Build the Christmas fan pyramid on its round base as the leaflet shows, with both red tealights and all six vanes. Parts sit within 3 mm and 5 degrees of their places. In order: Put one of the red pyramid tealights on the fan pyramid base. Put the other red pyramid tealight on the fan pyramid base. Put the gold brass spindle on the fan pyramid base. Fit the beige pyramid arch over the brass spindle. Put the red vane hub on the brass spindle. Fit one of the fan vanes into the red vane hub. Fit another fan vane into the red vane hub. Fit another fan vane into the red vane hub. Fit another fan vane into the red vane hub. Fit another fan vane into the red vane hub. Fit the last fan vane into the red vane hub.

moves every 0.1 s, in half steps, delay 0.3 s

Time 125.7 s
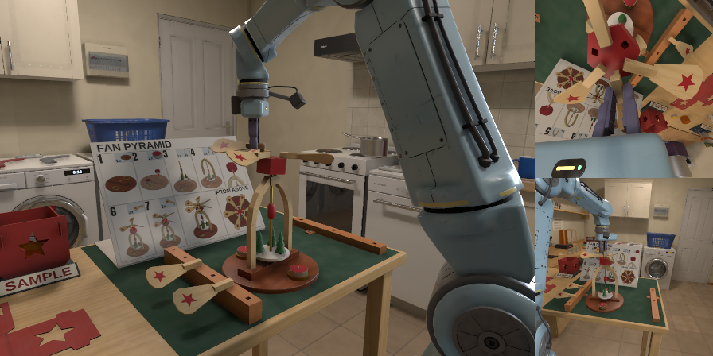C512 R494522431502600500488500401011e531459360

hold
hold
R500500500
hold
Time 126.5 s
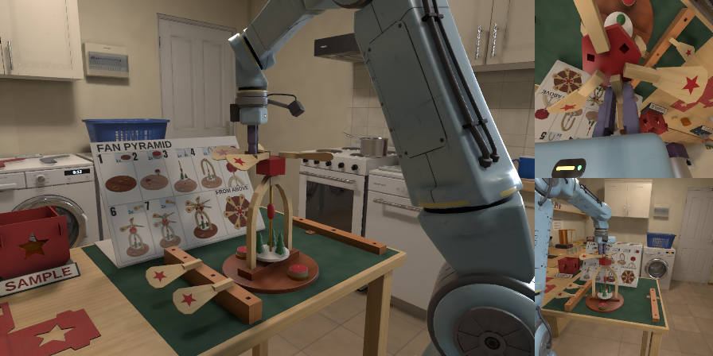C512 R493525430502600500488500401011e530459359

hold
hold
hold
hold
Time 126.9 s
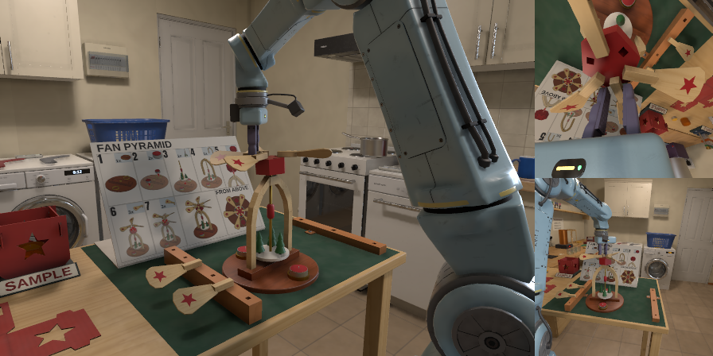C512 R493525430502600499488499401020e530459360

R499490496
R500478492
R498468489500496500500
R492464488500492500500
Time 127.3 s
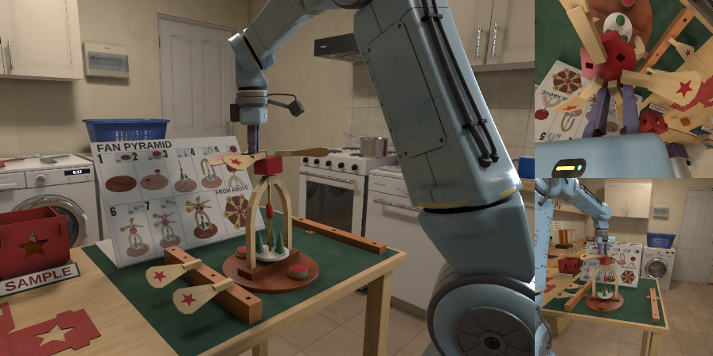C512 R493525430502600499488499401020e530459360

R478460467502482498500
R463462442505472497500
R449474416505464497500
R445496405505460495500
